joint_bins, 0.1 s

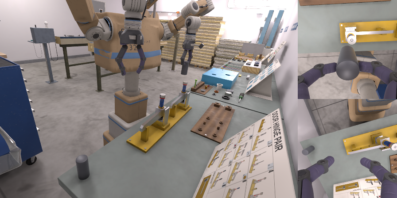R joints 142 36 -124 111 -75 37 74, 357 -292 1147, 0 0 -100, 12 99 0, 50, tips 0 -33 146, 0 33 147. L joints 130 23 -106 124 -70 31 -68, 303 172 1108, 0 1 -100, 19 -98 -1, 32, tips 0 25 130, 0 -23 130. Torso joints 564. Base. Camera 829 -672 1311, -63 65 -42, 69 72 8

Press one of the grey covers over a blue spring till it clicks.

128 128 128 128 128 128 128 101 128 128 128 128 128 128 126 127 128 129 129 125 131 35 128 128 128 128 128 128 128 128 128 128
